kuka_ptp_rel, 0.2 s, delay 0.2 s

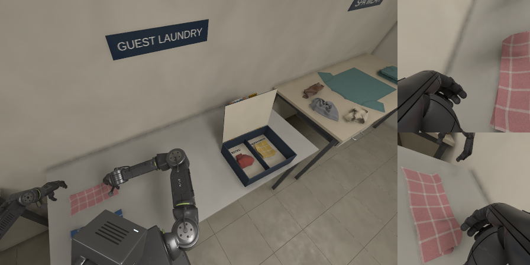R joints 90 24 -105 102 56 -49 54, 523 31 123, 2 0 -100, 78 63 1, 58, tips 13 4 104, 18 75 105, 3 75 105, -11 75 102, -22 74 92. L joints 93 55 -111 81 110 -36 -29, 609 289 119, 5 4 -100, -72 69 -1, 58, tips 13 -4 105, 18 -75 105, 3 -74 105, -10 -75 102, -23 -76 91. Torso joints 722. Base. Camera -49 -157 1116, 54 -33 -77, -47 -88 5

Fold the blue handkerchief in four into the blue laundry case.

R: PTP_REL {A1 1.27, A2 1.50, A3 -0.51, A4 2.88, A5 4.83, A6 1.65, A7 -8.19}
R: GRIP(58.2)
L: PTP_REL {A1 -0.96, A2 -0.12, A3 2.34, A4 -1.34, A5 2.41, A6 -4.33, A7 -7.76}
L: GRIP(58.3)
